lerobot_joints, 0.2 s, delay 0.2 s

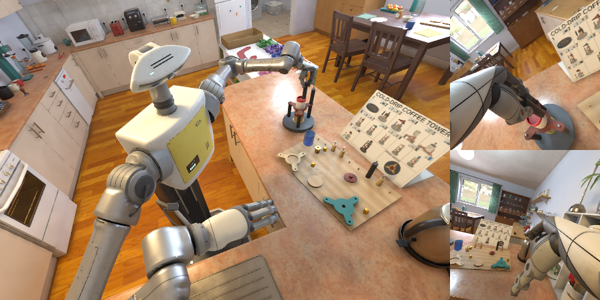R joints 10 70 10 138 -88 45 -158, 410 -167 417, 18 61 -77, 74 43 52, 104, tips 9 -10 133, 25 112 135, 7 113 135, -11 113 131. L joints -38 74 43 121 52 -82 62, 373 713 309, 2 1 -100, -61 -79 -2, 13, tips 16 -37 133, 26 -65 135, 7 -66 135, -11 -46 60. Torso joints 884. Base. Camera 529 -396 927, -40 58 -71, 88 45 -13
{"right_j1.pos": 10.4, "right_j2.pos": 70.1, "right_j3.pos": 9.9, "right_j4.pos": 137.8, "right_j5.pos": -87.7, "right_j6.pos": 45.3, "right_j7.pos": -157.9, "right_grip.pos": 100, "right_thumb_x.pos": 8.8, "right_thumb_y.pos": -10.0, "right_thumb_z.pos": 133.1, "right_index_x.pos": 24.9, "right_index_y.pos": 112.3, "right_index_z.pos": 134.9, "right_middle_x.pos": 6.5, "right_middle_y.pos": 112.7, "right_middle_z.pos": 135.3, "right_ring_x.pos": -11.4, "right_ring_y.pos": 113.1, "right_ring_z.pos": 131.3, "left_j1.pos": -37.7, "left_j2.pos": 74.3, "left_j3.pos": 43.1, "left_j4.pos": 120.7, "left_j5.pos": 51.8, "left_j6.pos": -81.6, "left_j7.pos": 61.9, "left_grip.pos": 12, "left_thumb_x.pos": 16.3, "left_thumb_y.pos": -36.6, "left_thumb_z.pos": 133.3, "left_index_x.pos": 25.9, "left_index_y.pos": -64.6, "left_index_z.pos": 135.0, "left_middle_x.pos": 6.9, "left_middle_y.pos": -66.0, "left_middle_z.pos": 134.8, "left_ring_x.pos": -10.9, "left_ring_y.pos": -46.4, "left_ring_z.pos": 60.0, "t1.pos": 884.3, "forward.pos": 0.0, "left.pos": 0.0, "turn_left.pos": 0.0}

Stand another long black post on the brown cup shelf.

{"right_j1.pos": 11.0, "right_j2.pos": 70.4, "right_j3.pos": 10.0, "right_j4.pos": 137.6, "right_j5.pos": -87.5, "right_j6.pos": 45.5, "right_j7.pos": -157.5, "right_grip.pos": 100, "right_thumb_x.pos": 8.8, "right_thumb_y.pos": -9.9, "right_thumb_z.pos": 133.1, "right_index_x.pos": 24.9, "right_index_y.pos": 112.2, "right_index_z.pos": 134.9, "right_middle_x.pos": 6.5, "right_middle_y.pos": 112.7, "right_middle_z.pos": 135.4, "right_ring_x.pos": -11.4, "right_ring_y.pos": 113.0, "right_ring_z.pos": 131.4, "left_j1.pos": -43.8, "left_j2.pos": 67.2, "left_j3.pos": 50.4, "left_j4.pos": 118.2, "left_j5.pos": 51.7, "left_j6.pos": -80.0, "left_j7.pos": 54.4, "left_grip.pos": 0, "left_thumb_x.pos": 17.3, "left_thumb_y.pos": -66.4, "left_thumb_z.pos": 120.4, "left_index_x.pos": 22.9, "left_index_y.pos": -49.6, "left_index_z.pos": 129.0, "left_middle_x.pos": 6.0, "left_middle_y.pos": -50.9, "left_middle_z.pos": 127.8, "left_ring_x.pos": -10.8, "left_ring_y.pos": -45.6, "left_ring_z.pos": 60.7, "t1.pos": 880.6, "forward.pos": 0.0, "left.pos": -0.1, "turn_left.pos": 0.0}
